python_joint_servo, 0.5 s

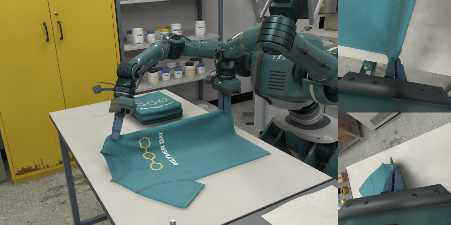R joints 103 12 -110 54 -71 53 -136, 683 -42 895, 42 30 -86, -1 -94 -34, 4. L joints 122 6 -102 118 116 -69 104, 265 -40 892, 0 -1 -100, 0 -100 1, 4. Torso joints 262. Base. Camera 962 920 1348, -41 -84 -36, -89 46 -5
right.servo_j([1.797, 0.213, -1.923, 0.943, -1.240, 0.923, -2.374])
right.gripper.move(0.004)
left.servo_j([2.123, 0.102, -1.772, 2.053, 2.022, -1.211, 1.815])
left.gripper.move(0.004)
torso.move(0.262)
base.move(0.000, 0.000, 0.000)

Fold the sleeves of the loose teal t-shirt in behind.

right.servo_j([1.744, 0.302, -1.917, 0.967, -1.230, 0.912, -2.462])
right.gripper.move(0.000)
left.servo_j([2.077, -0.052, -1.819, 1.938, 1.981, -1.154, 1.842])
left.gripper.move(0.000)
